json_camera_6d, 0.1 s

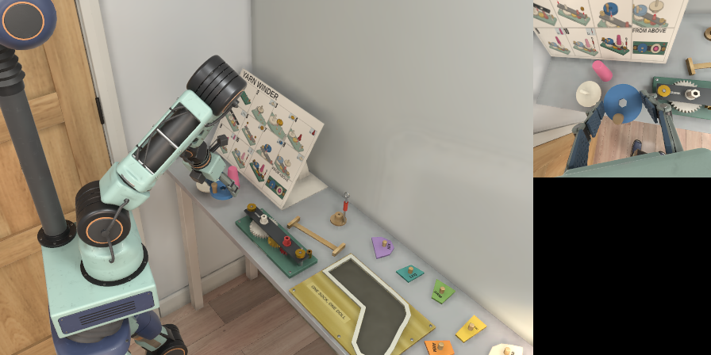R -133 25 1661, 25 41 88, 85 34 -40, 77. Base. Camera 1176, 0 -77 -63
{"arm": {"position": [-0.133, 0.025, 1.661], "rotation": [0.467, -0.843, 0.266, 0.849, 0.343, -0.403], "gripper": 0.077}, "base": [0.000, 0.000, 0.000]}

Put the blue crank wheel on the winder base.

{"arm": {"position": [-0.093, 0.046, 1.633], "rotation": [0.456, -0.847, 0.275, 0.856, 0.333, -0.394], "gripper": 0.068}, "base": [0.000, 0.000, 0.000]}
